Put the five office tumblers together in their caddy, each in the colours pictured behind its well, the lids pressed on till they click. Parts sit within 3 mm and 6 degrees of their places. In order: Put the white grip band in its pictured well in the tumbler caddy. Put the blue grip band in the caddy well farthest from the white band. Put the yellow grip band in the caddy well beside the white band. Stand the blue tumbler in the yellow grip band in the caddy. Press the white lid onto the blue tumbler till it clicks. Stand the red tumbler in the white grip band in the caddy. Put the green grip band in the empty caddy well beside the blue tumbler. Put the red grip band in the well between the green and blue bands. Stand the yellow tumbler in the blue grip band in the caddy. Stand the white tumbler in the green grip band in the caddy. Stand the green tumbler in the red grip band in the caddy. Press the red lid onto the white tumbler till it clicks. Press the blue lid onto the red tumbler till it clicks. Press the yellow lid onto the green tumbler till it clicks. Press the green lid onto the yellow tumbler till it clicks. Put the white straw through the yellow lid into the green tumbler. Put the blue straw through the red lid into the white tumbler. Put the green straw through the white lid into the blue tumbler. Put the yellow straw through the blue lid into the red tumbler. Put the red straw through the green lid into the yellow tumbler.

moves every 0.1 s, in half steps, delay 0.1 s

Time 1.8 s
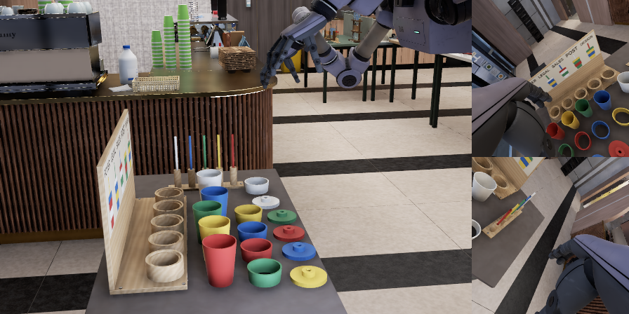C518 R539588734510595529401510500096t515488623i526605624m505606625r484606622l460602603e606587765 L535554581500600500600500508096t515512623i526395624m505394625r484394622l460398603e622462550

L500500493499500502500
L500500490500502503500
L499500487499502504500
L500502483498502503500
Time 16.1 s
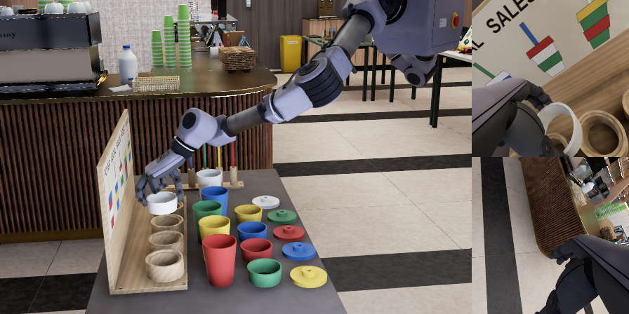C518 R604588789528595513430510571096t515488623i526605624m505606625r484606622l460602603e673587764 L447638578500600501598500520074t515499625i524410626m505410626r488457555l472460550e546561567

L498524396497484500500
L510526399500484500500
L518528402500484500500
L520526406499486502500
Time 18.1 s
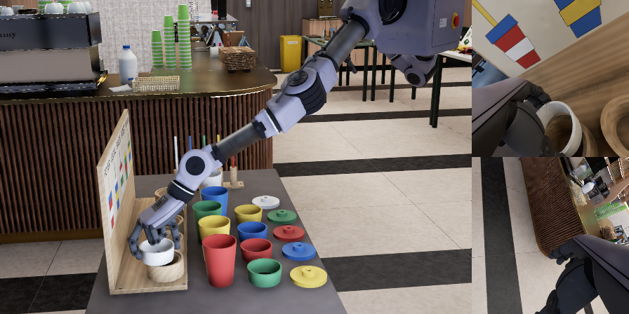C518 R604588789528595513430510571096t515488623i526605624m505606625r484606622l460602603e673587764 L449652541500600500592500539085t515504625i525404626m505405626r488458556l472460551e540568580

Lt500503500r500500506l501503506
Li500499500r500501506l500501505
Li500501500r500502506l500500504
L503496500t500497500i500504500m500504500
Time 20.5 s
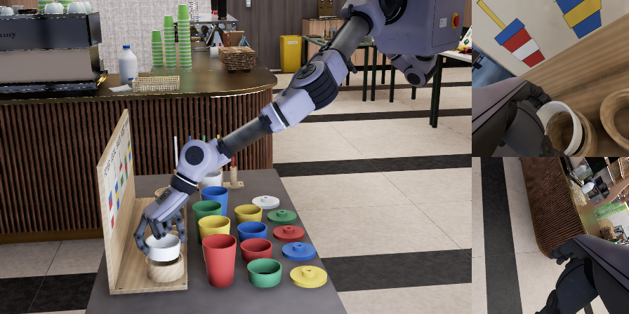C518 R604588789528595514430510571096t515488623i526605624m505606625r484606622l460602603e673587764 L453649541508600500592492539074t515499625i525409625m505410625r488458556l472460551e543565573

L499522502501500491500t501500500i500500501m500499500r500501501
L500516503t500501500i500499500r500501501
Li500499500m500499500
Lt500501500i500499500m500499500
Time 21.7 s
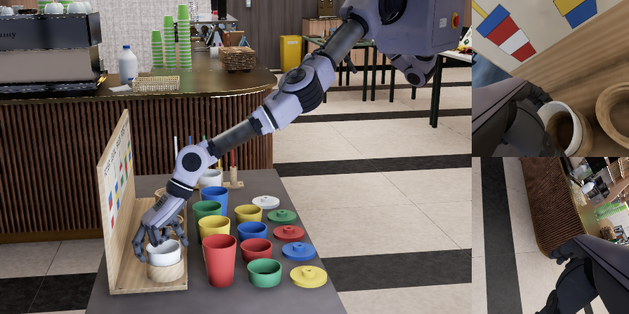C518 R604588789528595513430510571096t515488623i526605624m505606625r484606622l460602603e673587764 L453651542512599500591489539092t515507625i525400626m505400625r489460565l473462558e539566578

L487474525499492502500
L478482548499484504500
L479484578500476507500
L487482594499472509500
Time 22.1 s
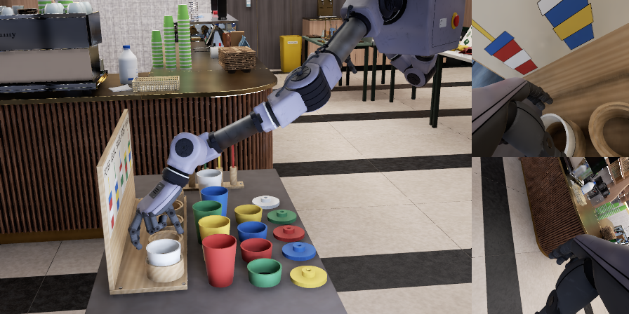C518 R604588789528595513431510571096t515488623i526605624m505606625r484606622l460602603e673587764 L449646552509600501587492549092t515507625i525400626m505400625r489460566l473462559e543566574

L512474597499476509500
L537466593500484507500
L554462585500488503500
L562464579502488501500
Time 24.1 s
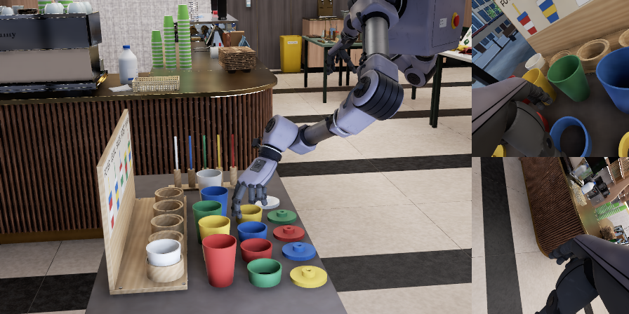C518 R604588789528595513431510571096t515488623i526605624m505606625r484606622l460602603e673587764 L507649592500600500571500570092t515507624i525400626m505400625r489460566l473462559e580568558

hold
hold
L500516500
L503534500
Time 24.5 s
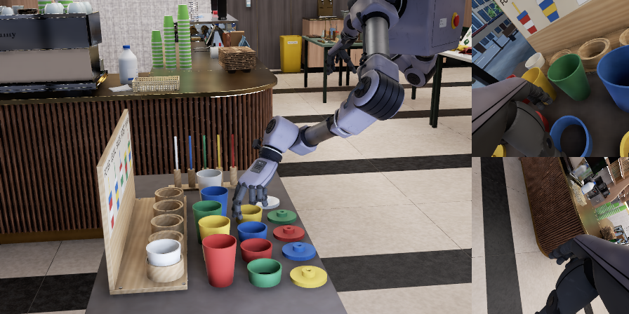C518 R604588789528595513430510571096t515488623i526605624m505606625r484606622l460602603e673587764 L507650592500600500571500570092t515507624i525400626m505400625r489460566l473462559e581569559

L504550501
L503558500t500499500i500501500m500502500
L502550501t500496500i500505500m500505500
L502538501t500493500i499508500m500508500
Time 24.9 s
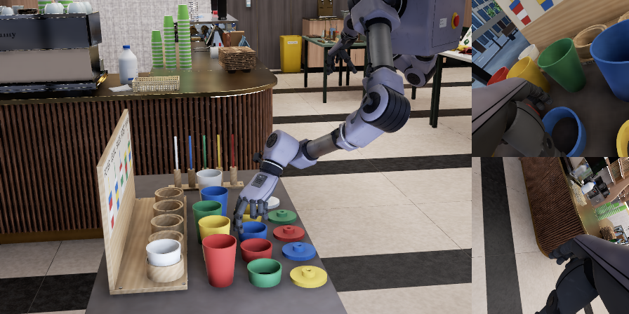C518 R604588789528595514430510571096t515488623i526605624m505606625r484606622l460602603e673587764 L508662592500600500571500570088t515505625i525402626m505402625r489460566l473462559e587579567

L500520500t500491500i499510500m500510500
Lt500490500i499509500m500505500
Lt500501500i500499500m500505500
Lt500497500i500499500m500501500
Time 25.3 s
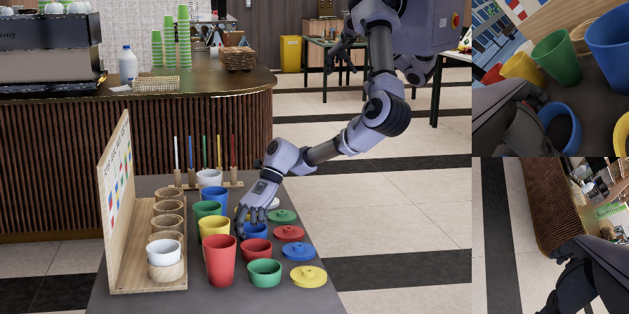C518 R604588789528595513430510571096t515488623i526605624m505606625r484606622l460602603e673587764 L508664592500600500571500570076t515500624i525409626m505409625r489460566l473462559e588581569

L500498500t501492501i500503500m500503500r500500498l500500499
L500484500t501487501i500506501m500504500r500500497l500500497
L499466502m500506500r500500497
L492438504500502500500i500506500m500507499r500500497l500500498
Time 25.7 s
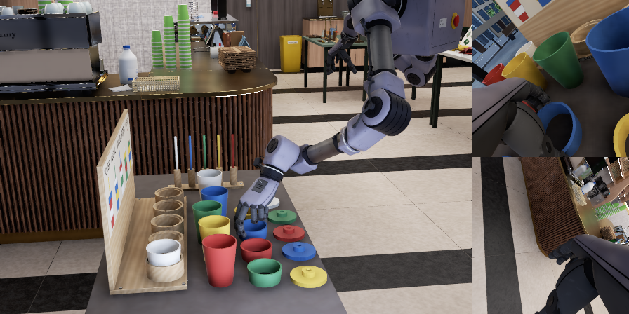C518 R604588789528595513430510571096t515488623i526605624m505606625r484606622l460602603e673587764 L508661592500600500571500570074t515498625i525409626m505409626r489460563l473462557e587579566

L485414511500504500500r500500497l500500498
L474408523500506500500t500489500r500500497l500500498
L463414535r500500497l500500498
L451428548498504499500
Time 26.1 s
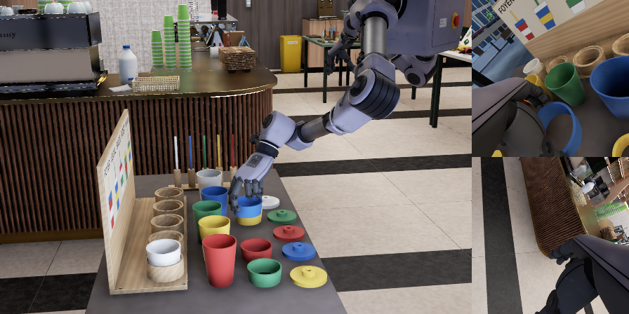C518 R604588789528595513430510571096t515488623i526605624m505606625r484606622l460602603e673587764 L502642597499600500573500568074t515498625i524409625m505410625r489460559l473462554e573564557

L439442557498506499500m500506500r500499498l500499498
L434462566500506500500
L428478569500504500500
L426490573500504500500r500499499l500499499
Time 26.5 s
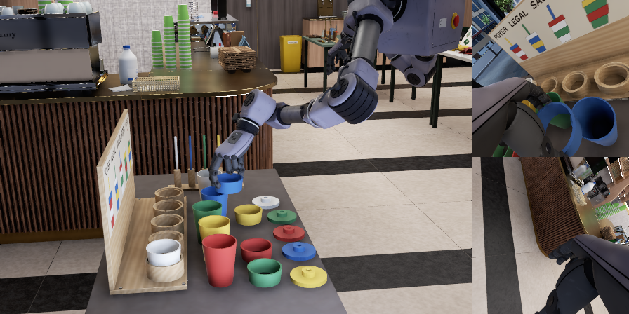C518 R604588789528595514430510571096t515488623i526605624m505606625r484606622l460602603e673587764 L488632611500600500576500565073t515498624i524409625m505409625r488459557l473461552e566577570

L426496573500506500500
L425500574500506500500
L426506573500504503500r500499499l500499499
L426516573500504503500
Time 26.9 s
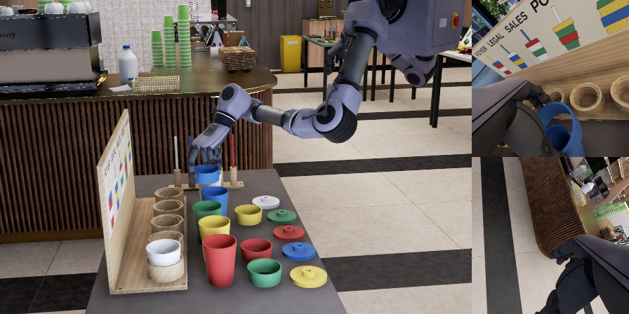C518 R604588789528595514430510571096t515488623i526605624m505606625r484606622l460602603e673587764 L471632627501600500578499562073t515498624i524409625m505409625r488458556l472460551e559592597

L428526569499506502500
L427534568499506502500
L429540565499504502500
L434548561500504503500
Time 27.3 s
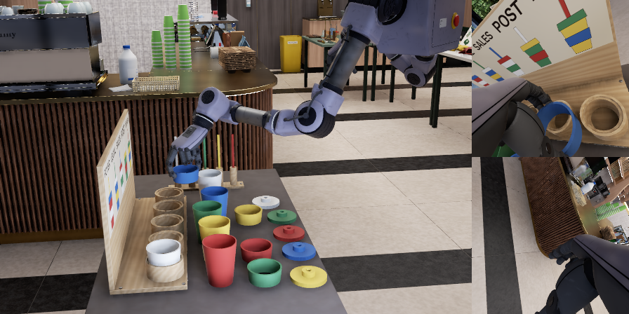C518 R604588789528595514430510571096t515488623i526605624m505606625r484606622l460602603e673587764 L455639642501600500581499559073t515498624i524409625m505409625r488457556l472460551e550594622

L442548554500504503500
L458538539499504502500
L473526525
L487516511
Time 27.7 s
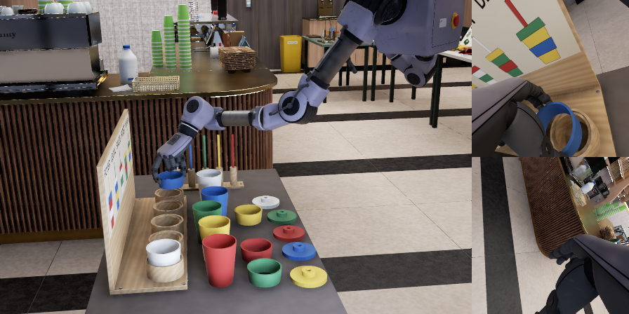C518 R604588789528595514430510571096t515488623i526605624m505606625r484606622l460602603e673587764 L445647652501600500582500557073t515498624i524409625m505409625r488457556l472460551e542589637

hold
L500502497
L500500497502500501500
hold
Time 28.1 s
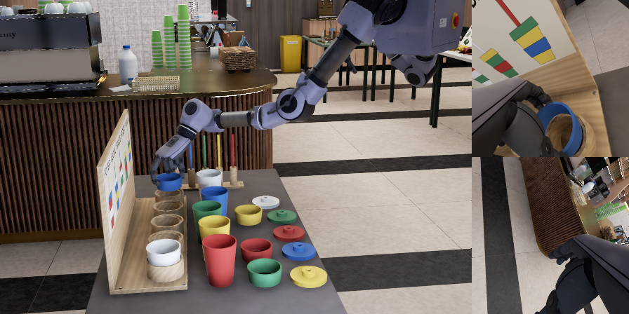C518 R604588789528595513430510571096t515488623i526605624m505606625r484606622l460602603e673587764 L445647652500600500582500557073t515498624i524409625m505409625r488457556l472460551e542589637

hold
hold
hold
L498512499
L498522499t501492501i500504501m500505500
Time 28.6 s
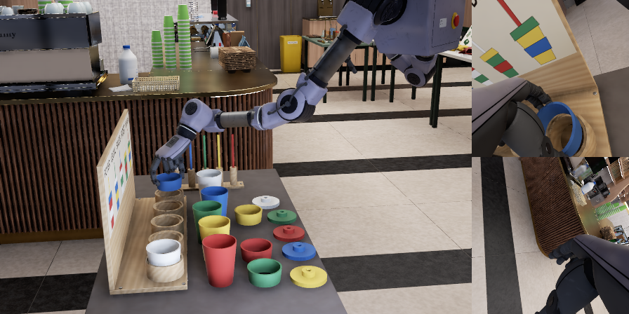C518 R604588789528595513430510571096t515488623i526605624m505606625r484606622l460602603e673587764 L445648651500600500582500557073t515498624i524409625m505409625r488457556l472460551e542589637

L500524500t500497500i500501500m500502500
L499520502t500501500i500499500m500499500
hold
L500502500i500499500m500499500
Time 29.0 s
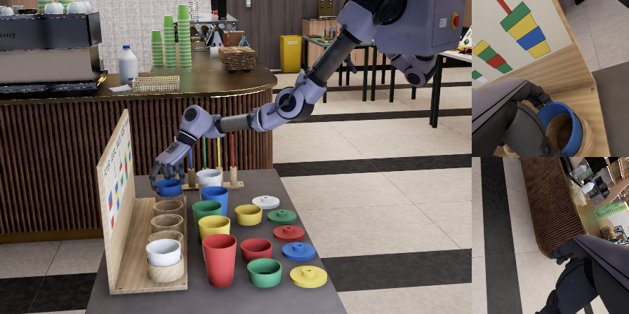C518 R604588789528595513430510571096t515488623i526605624m505606625r484606622l460602603e673587764 L444652652500600500582500557077t515500624i525408625m505408625r488457556l472460551e541588639

Lt500501500i500499500m500499500
Lt500503500i500497500m500497500
Lt500506500i501493500m500493500r500501503l500501502
Lt500506500i501493500m500492500r500502506l500501504
Lr500503506l500501504
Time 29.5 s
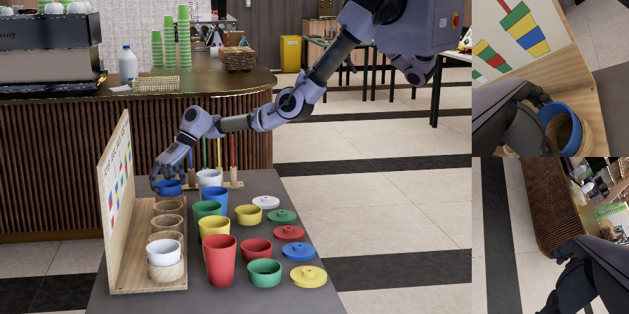C518 R604588789528595513430510571096t515488623i526605624m505606625r484606622l460602603e673587764 L445653652500600500582500557087t514505624i525402625m505403625r488458558l472460552e541588638

Lr500501506l500501505
L500488500r500500504l500501504
L501470498r500500503l500501504
L517452493500496500500
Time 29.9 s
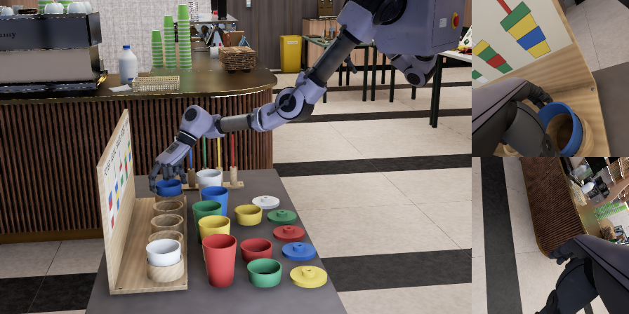C518 R604588789528595513430510571096t515488623i526605624m505606625r484606622l460602603e673587764 L445651651500600500582500557093t514507624i525400625m505399625r489460565l473462558e542589637

L540442482500492500500
L564442469498488499500
L577452461498486499500
L589466458500484500500
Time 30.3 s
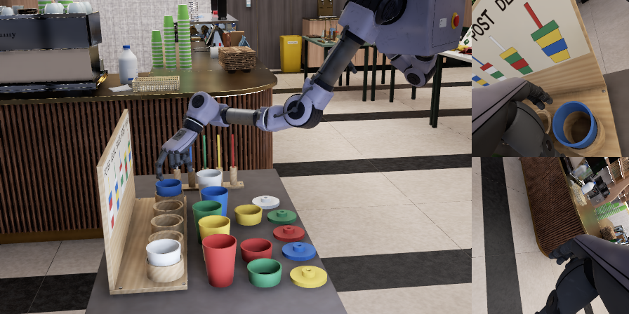C518 R604588789528595513430511571096t515488623i526605624m505606625r484606622l460602603e673587764 L455639647499600500578501563093t514507624i525400625m505399625r489460566l473462560e551595626

L596482455501484498500
L596494455500486497500
L596500455500486497500
L597504454501484498500
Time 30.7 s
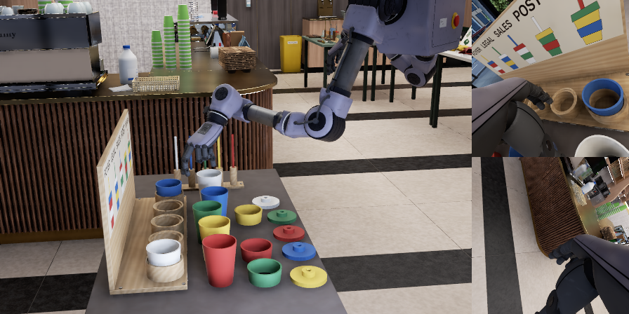C518 R604588789528595513431511571096t515488623i526605624m505606625r484606622l460602603e673587764 L475635637499600500571500571093t514507624i525400625m505399625r489460566l473462560e565599611

L598506452500484500500
L596506455498484499500
L591508459500484497500
L573508466500488497500
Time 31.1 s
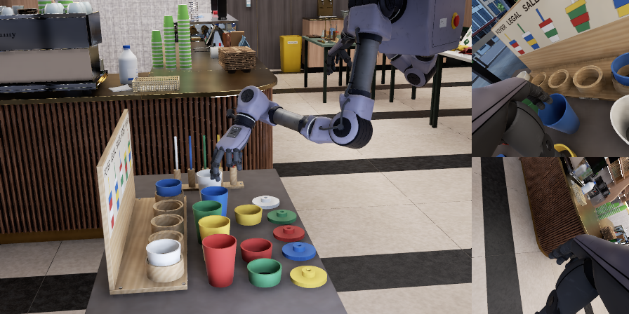C518 R604588789528595513431511571096t515488623i526605624m505606625r484606622l460602603e673587764 L496636628499600500562500579093t514507624i525400625m505399625r489460566l473462560e580599598

L549506476498492499500
L523504489500496500500
L507502497
hold
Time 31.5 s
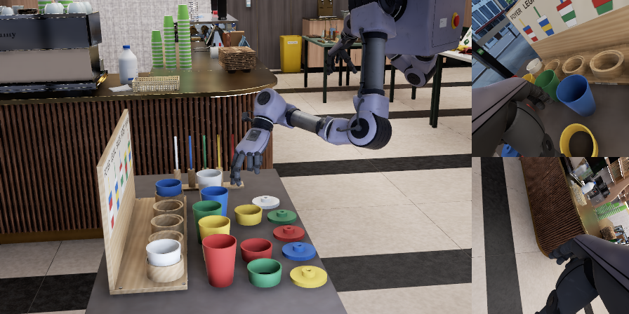C518 R604588789528595513431510571096t515488623i526605624m505606625r484606622l460602603e673587764 L505637623499600500558500582093t514507624i525400625m505399625r489460566l473462560e585598594

hold
L500516500
L501532498
L504548498
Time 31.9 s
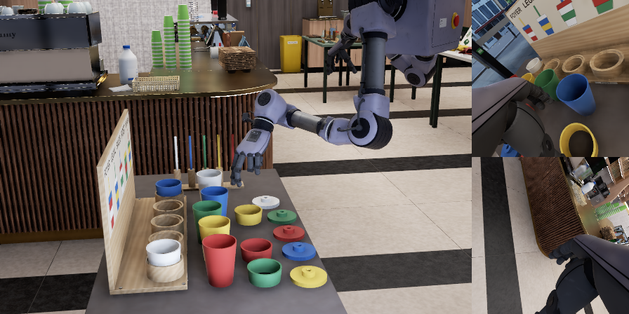C518 R604588789528595513430510571096t515488623i526605624m505606625r484606622l460602603e673587764 L505639623500600500558500582093t514507624i525400625m505399625r489460566l473462560e587598595

L504560498
L503562500
L502558501500500500500
L502554501
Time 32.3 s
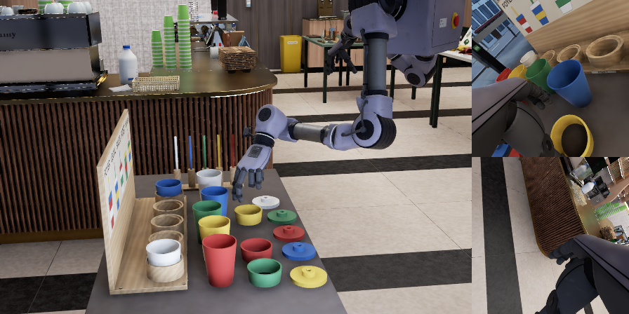C518 R604588789528595513430510571096t515488623i526605624m505606625r484606622l460602603e673587764 L506652623500600500558500582093t514507624i525400625m505399625r489460566l473462560e590599599

L500554500t501498500i500502500m500502500
L500546500t501494500i500505500m500505500
L500534500t500492500i499508500m500508500
L500518500t500490500i499509500m500510500
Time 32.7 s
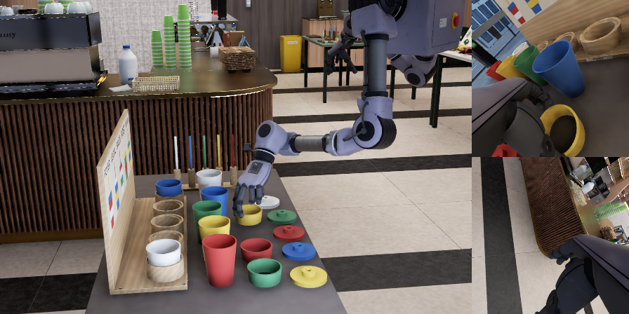C518 R604588789528595513430510571096t515488623i526605624m505606625r484606622l460602603e673587764 L506663623500600500558500582085t515503624i525404626m505403625r489460566l473462560e590601602

Lt500495500i500504500m500510500
Lt500501500i500499500m500501500
Lt500495501i500501500
L500498500t500488501i500504501m500502500r500499498l500500498
